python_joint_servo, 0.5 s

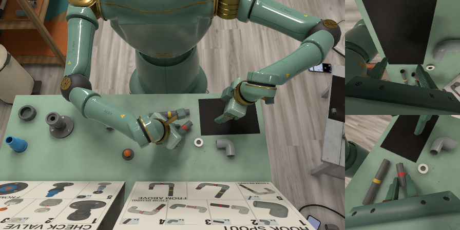R joints 103 6 -68 70 -114 110 -103, 573 73 37, -33 44 -84, 76 65 4, 19. L joints 120 61 -85 115 145 -101 -20, 507 211 64, -11 -36 -93, 96 -28 0, 77. Torso joints 82. Base. Camera 893 80 867, -41 -3 -91, -1 100 -3
right.servo_j([1.796, 0.103, -1.189, 1.224, -1.983, 1.926, -1.802])
right.gripper.move(0.019)
left.servo_j([2.086, 1.067, -1.479, 2.012, 2.536, -1.771, -0.344])
left.gripper.move(0.077)
torso.move(0.082)
base.move(0.000, 0.000, 0.000)

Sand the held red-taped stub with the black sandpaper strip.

right.servo_j([1.758, 0.130, -1.135, 1.440, -1.997, 1.721, -2.080])
right.gripper.move(0.000)
left.servo_j([2.012, 1.073, -1.483, 2.026, 2.452, -1.712, -0.383])
left.gripper.move(0.105)
